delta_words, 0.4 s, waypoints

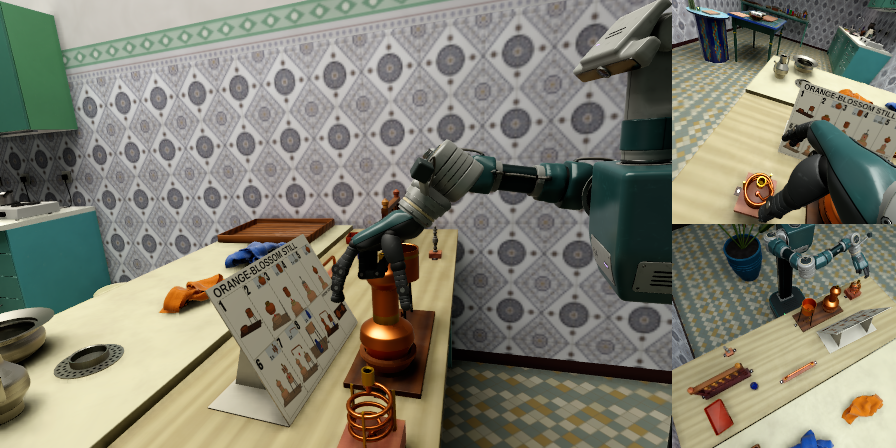R 35 236 532, -15 93 -34, -91 1 42, 92, tips 15 -7 125, 24 100 126, 6 101 126, -10 40 66, -21 39 59. Base. Camera 502, -2 22 98, 100 7 0

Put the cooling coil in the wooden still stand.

R down 71 away 1 tipaway 0 open 1t500500500i500500500m500501500r500500500l501500500 B500500500
